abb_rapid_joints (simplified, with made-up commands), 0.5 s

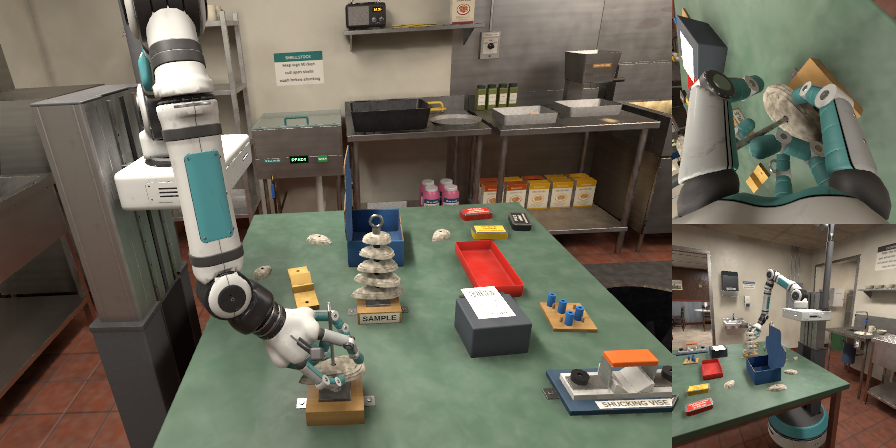R joints 65 53 117 82 40 51, 387 -313 90, 60 24 -77, -79 32 -52, 51, tips 0 -49 147, 29 -11 148, -13 -17 93, -19 23 148, -47 -15 147. Torso joints 888. Base. Camera 441 -932 633, -5 91 -41, 100 3 -5
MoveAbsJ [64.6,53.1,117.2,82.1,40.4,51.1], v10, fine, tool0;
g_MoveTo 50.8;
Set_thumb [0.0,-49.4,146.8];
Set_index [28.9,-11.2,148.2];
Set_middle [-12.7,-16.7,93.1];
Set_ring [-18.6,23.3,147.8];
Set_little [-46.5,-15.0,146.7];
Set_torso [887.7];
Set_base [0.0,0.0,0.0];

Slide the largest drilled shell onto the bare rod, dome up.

MoveAbsJ [64.7,55.9,115.7,83.8,40.1,48.9], v40, fine, tool0;
g_MoveTo 36.0;
Set_thumb [0.0,-49.9,147.0];
Set_index [18.7,-4.9,143.9];
Set_middle [-12.6,-16.6,93.1];
Set_ring [-10.7,15.6,143.5];
Set_little [-47.0,-15.5,147.1];
